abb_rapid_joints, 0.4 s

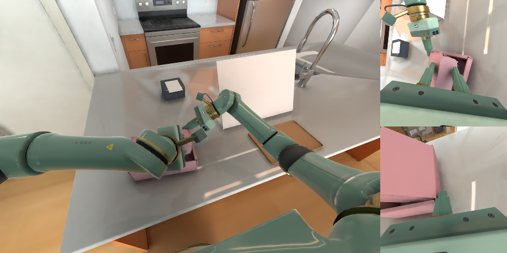R joints 39 29 -28 80 -119 91 88, 527 -139 59, 10 81 -58, 99 -12 -1, 0. L joints 83 12 -95 121 64 -94 38, 398 -88 137, 54 -40 -74, -78 9 -62, 41. Torso joints 388. Base. Camera 125 -25 520, 65 -22 -73, -32 -95 0
T_ROB_R: MoveAbsJ [39.2,29.2,-27.6,80.3,-118.7,91.0,87.6], vmax, fine, tool0;
T_ROB_R: g_MoveTo 0.0;
T_ROB_L: MoveAbsJ [83.2,11.7,-94.7,120.8,63.6,-93.8,38.5], vmax, fine, tool0;
T_ROB_L: g_MoveTo 41.3;
Set_torso [387.7];
Set_base [0.0,0.0,0.0];

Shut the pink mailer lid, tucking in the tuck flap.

T_ROB_R: MoveAbsJ [39.1,29.3,-27.6,80.4,-118.7,91.0,87.6], vmax, fine, tool0;
T_ROB_L: MoveAbsJ [79.6,11.8,-97.2,121.0,59.7,-92.9,39.6], vmax, fine, tool0;
T_ROB_L: g_MoveTo 37.5;
Set_base [-0.1,0.0,0.0];
